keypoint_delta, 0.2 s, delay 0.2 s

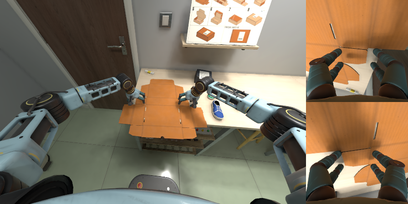R 227 546 462, -15 95 27, -98 -18 8, 70, tips 19 -43 131, 19 43 131, -19 43 131, -19 -43 131. L -106 545 477, 20 95 24, -98 19 9, 70, tips 20 44 131, 19 -43 131, -19 -43 131, -19 43 131. Base. Camera 574, 0 76 65, 100 0 0

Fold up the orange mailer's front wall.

R474468456494500498507495520t501500501i500501500m500501500r500499500 L574477478471501459465523460t499500500i500500500m500500500r500500500 B500500500
